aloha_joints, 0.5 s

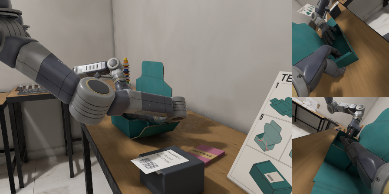R joints 31 58 -79 44 124 -82 -91, 505 -89 767, -22 42 -88, -2 90 43, 30, tips 56 104 74, 26 143 97, 5 154 102, -18 145 97, -40 122 86. L joints 40 54 -70 78 82 -77 -58, 502 107 806, 1 -3 -100, -9 100 -3, 27, tips 15 -25 124, 23 -67 124, 6 -67 124, -10 -40 59, -22 -40 54. Torso joints 513. Base. Camera 188 -967 1095, 36 91 -20, 93 -37 -3
[0.701, 0.944, -1.215, 1.360, 1.438, -1.348, -1.016, 0.28, 0.015, -0.025, 0.124, 0.023, -0.067, 0.124, 0.006, -0.067, 0.124, -0.010, -0.040, 0.059, -0.022, -0.040, 0.054, 0.550, 1.011, -1.375, 0.760, 2.171, -1.430, -1.597, 0.31, 0.056, 0.104, 0.074, 0.026, 0.143, 0.097, 0.005, 0.154, 0.102, -0.018, 0.145, 0.097, -0.040, 0.122, 0.086, 0.513, 0.000, 0.000, 0.000]

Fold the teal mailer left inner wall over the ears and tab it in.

[0.699, 0.946, -1.207, 1.356, 1.448, -1.356, -1.016, 0.30, 0.015, -0.025, 0.124, 0.023, -0.069, 0.125, 0.007, -0.069, 0.125, -0.010, -0.041, 0.072, -0.022, -0.039, 0.059, 0.546, 1.007, -1.374, 0.750, 2.174, -1.436, -1.600, 0.31, 0.056, 0.104, 0.074, 0.026, 0.143, 0.097, 0.005, 0.154, 0.102, -0.018, 0.144, 0.098, -0.040, 0.123, 0.086, 0.513, 0.000, 0.000, 0.000]
